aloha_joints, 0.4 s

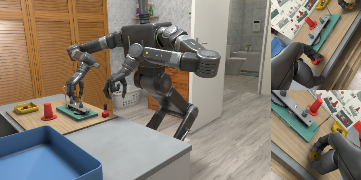R joints 75 45 -89 123 -146 74 -105, 450 -117 43, 0 0 -100, 98 17 0, 20, tips 16 31 123, 24 65 125, 6 66 124, -10 40 61, -21 40 55. L joints 54 61 -58 135 49 -71 41, 397 171 93, 0 0 -100, -88 47 0, 48, tips 15 -15 124, 24 -78 125, 7 -78 125, -10 -40 66, -22 -40 59. Torso joints 230. Base. Camera 996 966 361, -65 -72 -24, -74 68 -3
[0.948, 1.064, -1.008, 2.358, 0.855, -1.235, 0.719, 0.50, 0.015, -0.015, 0.124, 0.024, -0.078, 0.125, 0.007, -0.078, 0.125, -0.010, -0.040, 0.066, -0.022, -0.040, 0.059, 1.310, 0.788, -1.556, 2.145, -2.540, 1.293, -1.840, 0.21, 0.016, 0.031, 0.123, 0.024, 0.065, 0.125, 0.006, 0.066, 0.124, -0.010, 0.040, 0.061, -0.021, 0.040, 0.055, 0.230, 0.000, 0.000, 0.000]

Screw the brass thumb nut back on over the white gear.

[0.948, 1.066, -1.007, 2.358, 0.857, -1.234, 0.718, 0.51, 0.015, -0.014, 0.124, 0.024, -0.078, 0.125, 0.007, -0.078, 0.125, -0.010, -0.040, 0.066, -0.021, -0.040, 0.058, 1.407, 0.594, -1.507, 2.121, -2.422, 1.414, -1.849, 0.05, 0.016, 0.045, 0.118, 0.023, 0.058, 0.123, 0.006, 0.057, 0.122, -0.010, 0.041, 0.057, -0.021, 0.041, 0.053, 0.230, 0.000, 0.000, 0.000]
